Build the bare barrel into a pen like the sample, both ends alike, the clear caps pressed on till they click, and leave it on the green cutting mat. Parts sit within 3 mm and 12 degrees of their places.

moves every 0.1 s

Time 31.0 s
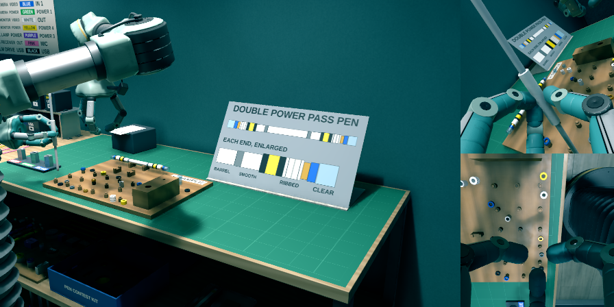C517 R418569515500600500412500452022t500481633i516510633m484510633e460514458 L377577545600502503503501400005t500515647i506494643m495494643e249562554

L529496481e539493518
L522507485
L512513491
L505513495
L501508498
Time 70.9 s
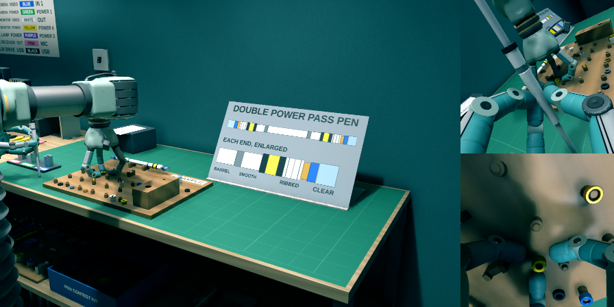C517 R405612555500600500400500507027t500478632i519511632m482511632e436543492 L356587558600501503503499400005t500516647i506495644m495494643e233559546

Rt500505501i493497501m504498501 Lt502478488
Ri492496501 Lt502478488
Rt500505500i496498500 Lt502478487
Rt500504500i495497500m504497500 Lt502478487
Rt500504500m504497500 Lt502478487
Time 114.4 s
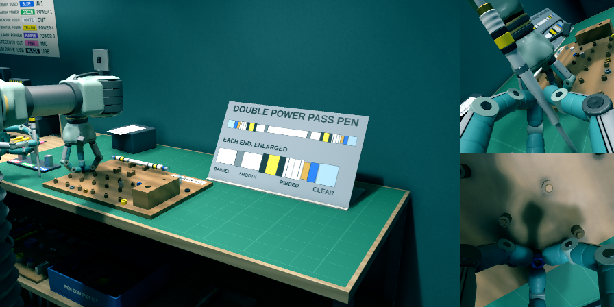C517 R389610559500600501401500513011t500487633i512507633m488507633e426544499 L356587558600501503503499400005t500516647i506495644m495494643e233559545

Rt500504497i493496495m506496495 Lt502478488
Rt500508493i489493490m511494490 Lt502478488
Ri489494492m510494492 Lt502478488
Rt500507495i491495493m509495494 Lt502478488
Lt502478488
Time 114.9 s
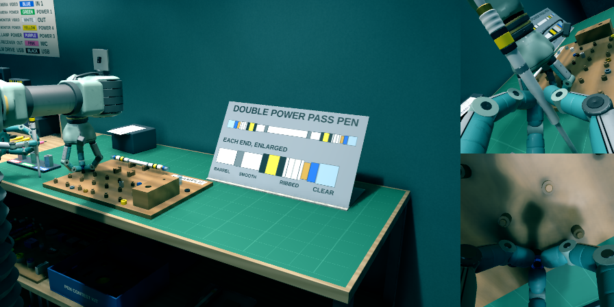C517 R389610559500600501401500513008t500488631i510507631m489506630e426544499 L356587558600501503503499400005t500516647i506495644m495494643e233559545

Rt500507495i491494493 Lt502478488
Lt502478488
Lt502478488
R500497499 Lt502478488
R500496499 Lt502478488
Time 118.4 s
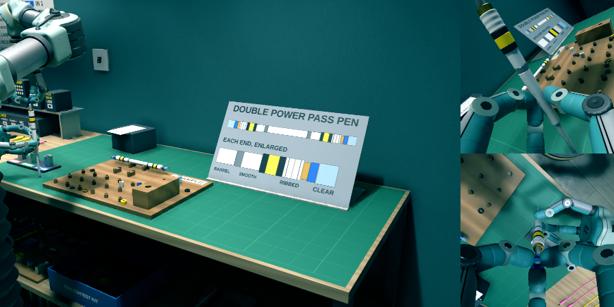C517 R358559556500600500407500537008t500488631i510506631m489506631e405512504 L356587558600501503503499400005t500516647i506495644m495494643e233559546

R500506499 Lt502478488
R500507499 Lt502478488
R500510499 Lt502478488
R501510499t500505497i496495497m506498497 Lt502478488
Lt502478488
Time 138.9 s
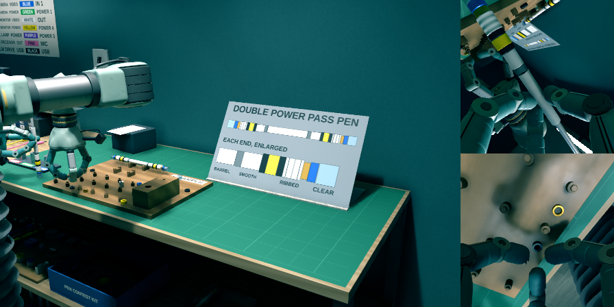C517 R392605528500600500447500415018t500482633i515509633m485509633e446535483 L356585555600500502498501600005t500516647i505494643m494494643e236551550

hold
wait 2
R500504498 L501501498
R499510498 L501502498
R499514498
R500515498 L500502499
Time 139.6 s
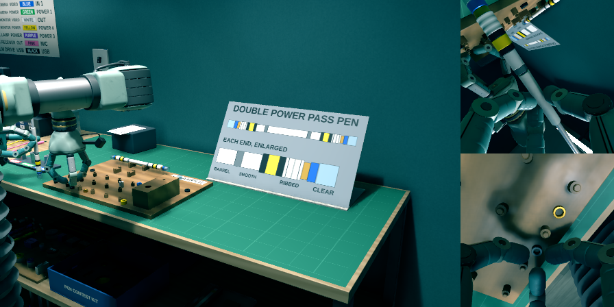C517 R391608527500600500447500415018t500482633i515509633m485509633e445537483 L356585555600499502498501600005t500516647i505494643m494494643e236551550

R500514499
R500512499
hold
R500503499
hold
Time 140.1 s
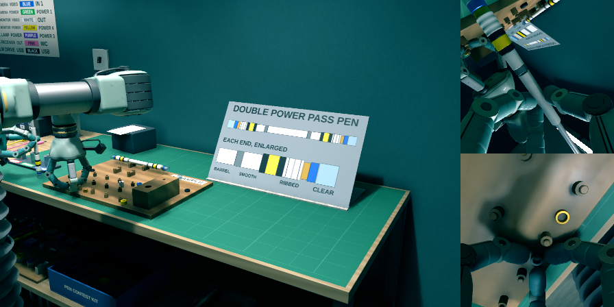C517 R391612528500600501447500415018t500483633i515509632m485509632e445540484 L356585555600499502498500600005t500516647i505494643m494494643e236551550

hold
Rt500505500i496498500m504497500
hold
hold
Rt500504500i496498500m504497500
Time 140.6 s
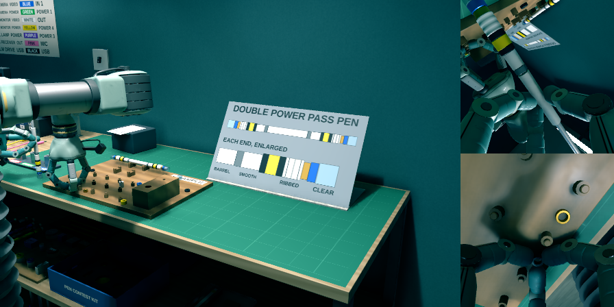C517 R391612528500600501447500415011t500487632i512507632m488507632e445540484 L356585555600499502498500600005t500516647i505494643m494494643e236551550

Rt500505497i493496495m507496495
Rt500509493i487492490m513492490
Rt500510492i486492488m514492488
Rt500508495i488493491m512493491
Rt500507495m512494491
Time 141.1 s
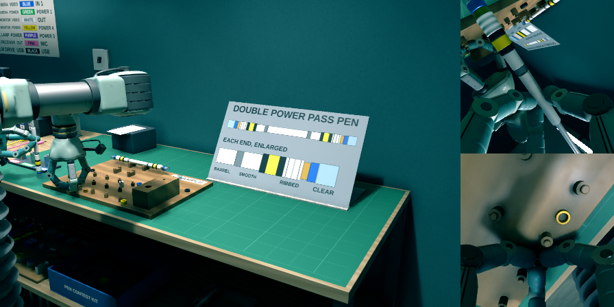C517 R391612528500600501447500415007t500489631i510506631m489506631e445540484 L356585555600499502498500600005t500516647i505494643m494494643e236551550

Ri489494492m511494492
R501498499
R501495498t500506496i490494493m510495493
R501489498
R500481499
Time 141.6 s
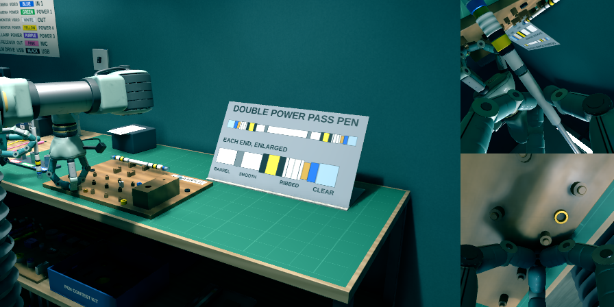C517 R391611527500600500447500415007t500489631i510506631m490506631e445539484 L356585555600499502498500600005t500516647i505494643m494494643e236551550

R499473500500504500500i490495493
R497466502500510500500t500505496
R495463503500517500500i491495493
R491462506500521500500
R489463509500524500500
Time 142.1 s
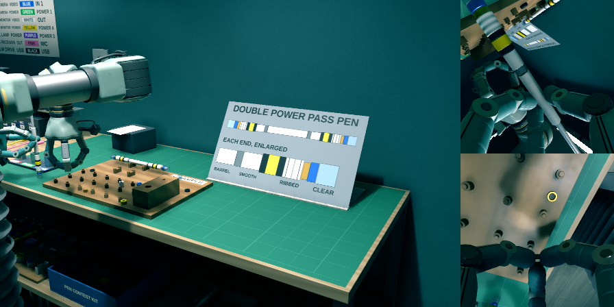C517 R389597529500600501433500426007t500489631i510506631m490506631e444532484 L356585555600499502498500600005t500516647i505494643m494494643e236551550

R487463510500525500500
R486463511500526500500
R486463511500526500500
R485463512500525501500
R486464512500525501500
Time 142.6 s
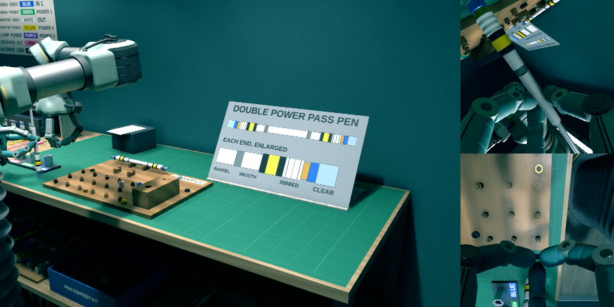C517 R384582534500600500411500455007t500489631i510506631m490506631e439524489 L356585555600499502498500600005t500516647i505494643m494494643e236551550

R485464512500525501500
R486464511500526500500
R485464511500526500500
R486464511500525500500
R485464512500525500500
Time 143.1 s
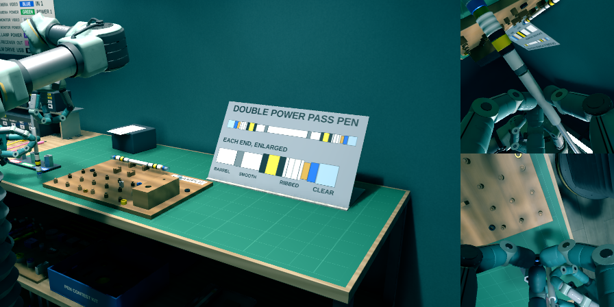C517 R377568539500600500400500491007t500489631i510506631m490506631e431516493 L356585555600499502498500600005t500516647i505494643m494494643e236551550

R484465513500525500500
R482467514500526500500
R480471517501526500500
R477476519501525500500t500505497i490496493m509495494
R474481521501525500500
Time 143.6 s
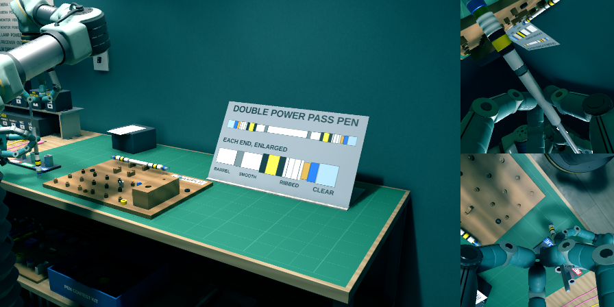C517 R369556547500600500404500527007t500489631i510506631m490506631e420509497 L356585555600499502498500600005t500516647i505494643m494494643e236551550

R473487522500525500500
R473493522500526500500
R476497520500525501500
R480500516501523501500
R486500511501518501500
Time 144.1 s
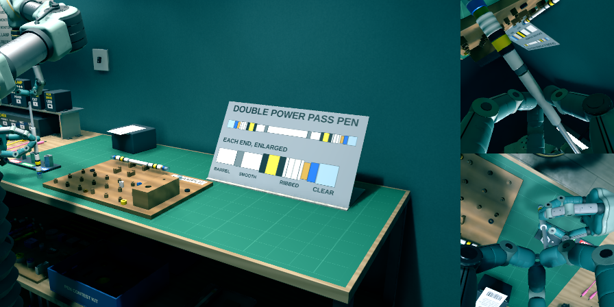C517 R359554555499600500419500559007t500489631i510506631m490506631e406508503 L356585555600499502498501600005t500516647i505494643m494494643e236551550

R493500505501511500500m509496494
hold
R500499499
hold
hold
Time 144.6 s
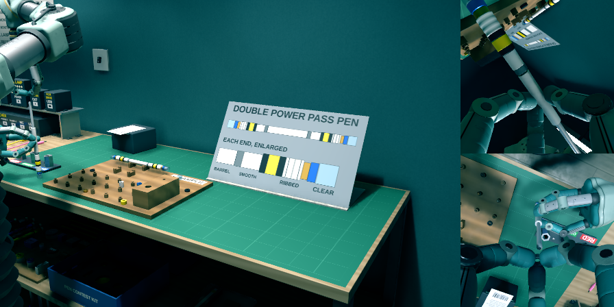C517 R358554557500600501423499564007t500489631i510506631m490506631e403508504 L356585555600499502498501600005t500516647i505494643m494494643e236551550

R499505498
R499510498
R499512498
R500510499
R500507499
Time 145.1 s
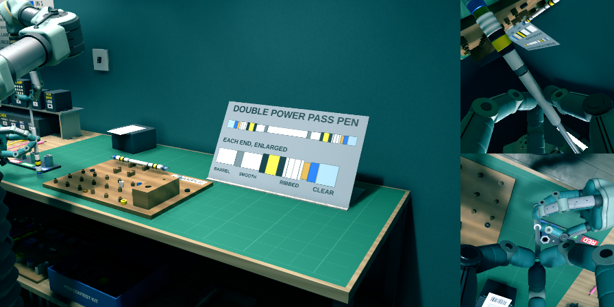C517 R357558557500600501423499564007t500489631i510506631m490506631e404510504 L356585555600499502498501600005t500516647i505494643m494494643e236551550

R500507499
R500510498
R501515498
R501521498
R501527498
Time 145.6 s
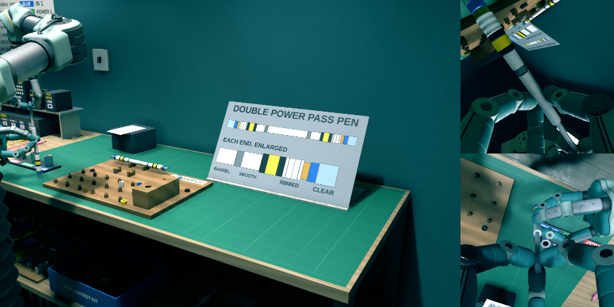C517 R357564556500600501423499564007t500489631i510506631m490506631e405514505 L356585555600499502498501600005t500516647i505494643m494494643e236551550

R500530498
R500530498
R500526499
R500521498
R500513498
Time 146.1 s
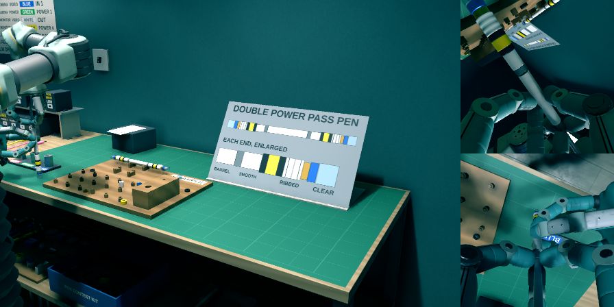C517 R357575556500600501423499564007t500489631i510506631m490506631e407522506 L356585555600499502498501600005t500516647i505494643m494494643e236551550

hold
hold
hold
R501498499t500503498i493497495m507497495
Rt500501499i497499498m502499498
R501497499t500499500i501500500m499500500
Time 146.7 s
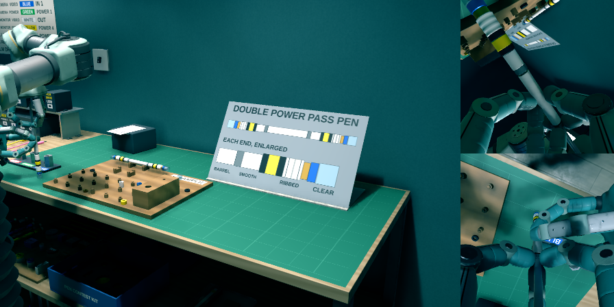C517 R357576556500600501423499564007t500489631i510506631m490506631e407524506 L356585555600499502498501600005t500516647i505494643m494494643e236551550

R500494499t500498500i502501500m498501500
R500485499t500496500i504502500m497502500
R500472499t500496500m497502500
R500454499t500496501i503502501m497502501e490472498
R502441498
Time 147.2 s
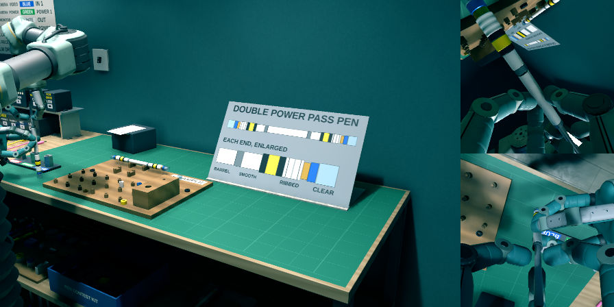C517 R357569557500600501423499564015t500484631i514508631m487507631e406518506 L356585555600499502498501600005t500516647i505494643m494494643e236551550

R512439493500499500500
R525447488500498500500
R543469481500497500500
R556490476500496500500
R562512474500495500500
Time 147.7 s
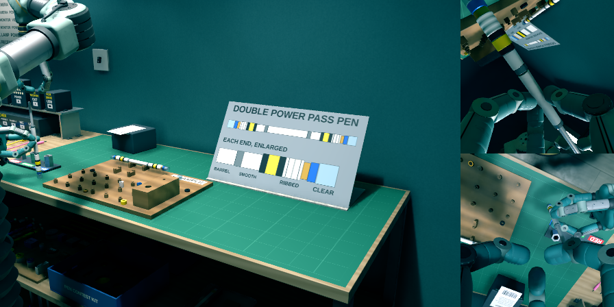C517 R368551552500600501421499562017t500483632i514508632m485508632e414506499 L356585555600499502498501600005t500516647i505494643m494494643e236551550

R562527474499495500500
R558538475499495500500
R555543476499496500500
R553545477500496500500
R553546477500496500500
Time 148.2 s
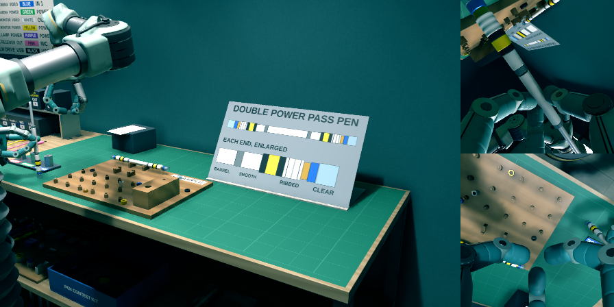C517 R392565543499600501417499556017t500483632i514508632m485508632e437517488 L356585555600499502498500600005t500516647i505494643m494494643e236551550

R553546477500496500500
R553546477500496500500
R552547478500496500500
R551549478500496499500
R545552481500496499500
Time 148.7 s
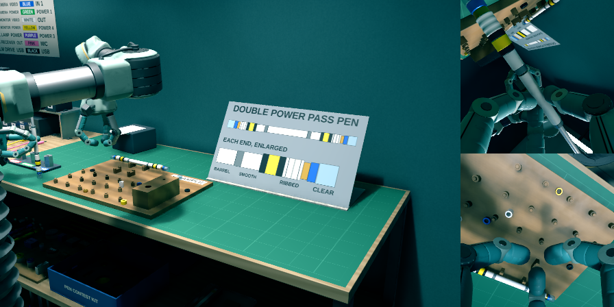C517 R414585534499600501414499551017t500483632i514508632m485508632e453529474 L356585555600499502498500600005t500516647i505494643m494494643e236551550

R537555483500496499500
R525550489500497500500
R514540493
R506524497
hold
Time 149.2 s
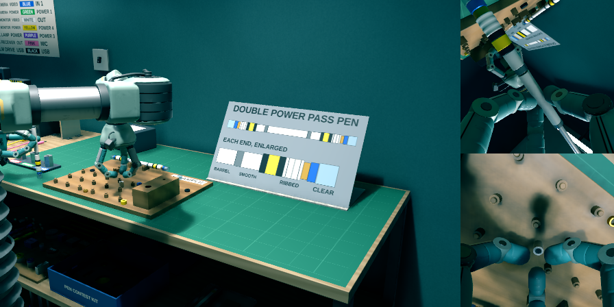C517 R425604530499600500412499548017t500483632i514508632m485508632e458541467 L356585555600499502498500600005t500516647i505494643m494494643e236551550

hold
hold
hold
hold
hold
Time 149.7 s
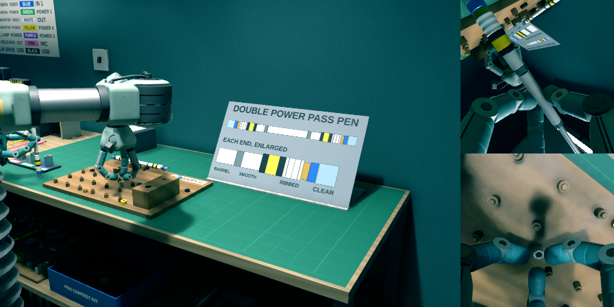C517 R425605530500600501412499548017t500483632i514508632m485508632e458541467 L356585555600499502498500600005t500516647i505494643m494494643e236551550

hold
hold
R499499501
R498499503
R498503503
R498506501
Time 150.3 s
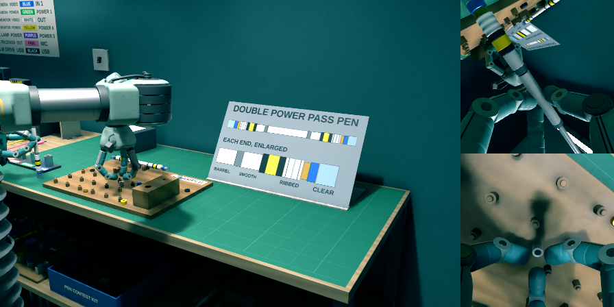C517 R424605531500600501412499548017t500483632i514508632m485508632e457542468 L356585555600499502498500600005t500516647i505494643m494494643e236551550

R499510499
R500510499
R501510499
R500508499
R500505499
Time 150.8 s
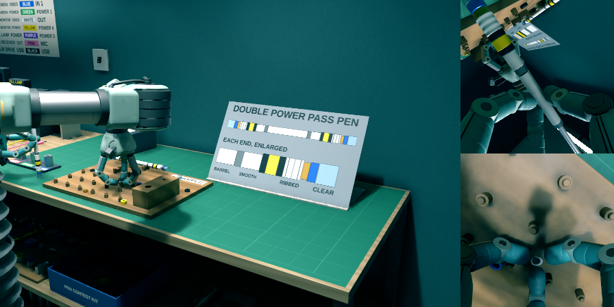C517 R424610531500600501412499548017t500483632i514508632m485508632e457544468 L356585555600499502498500600005t500516647i505494643m494494643e236551550

hold
hold
hold
Rt500504500i497498500m503498500
Rt500505500i496498500m504498500
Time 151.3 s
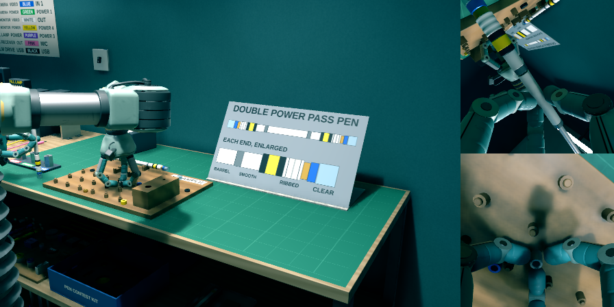C517 R424610531500600501412499548014t500485632i513508632m486507632e457545468 L356585555600499502498500600005t500516647i505494643m494494643e236551550

hold
Rt500501499i498499499m502499499
Rt500505497i493496495m507496495
Rt500508494i488493491m512493491
hold
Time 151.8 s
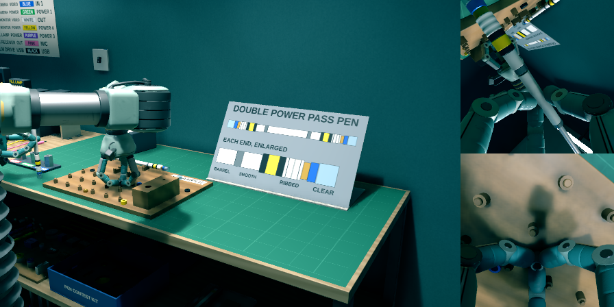C517 R424610531500600501412499548007t500488631i510506631m490506631e457545468 L356585555600499502498500600005t500516647i505494643m494494643e236551550

Ri491495493m510495493
R500498499t500506496i492495494m509495494
R500492499m508495494
R500485499i493496495
R498472500t500505497m507496495
